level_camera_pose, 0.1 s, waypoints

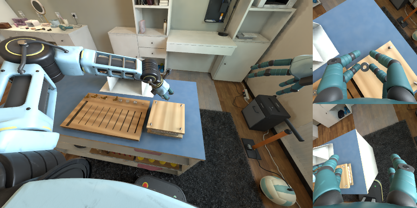R 416 239 319, -11 82 57, 87 35 -33, 112, tips 19 -66 131, 19 66 131, -19 66 131, -19 -66 131. L 49 407 417, 34 87 35, 71 0 -70, 19, tips 18 17 131, 19 -17 131, -19 -18 131, -19 18 132. Base. Head 17 50. Camera 1331, 0 76 65, 100 0 0
R604560330489582557587535467112t500500500i500500500m500500500r500500500 L512602354534587535571500430019t500500500i500500500m500500500r500500500 B500500500 E500500

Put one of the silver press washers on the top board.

R604560330488581557587536466112t500501501 L530607348535587536572500430019m500501500r500498499 E499500
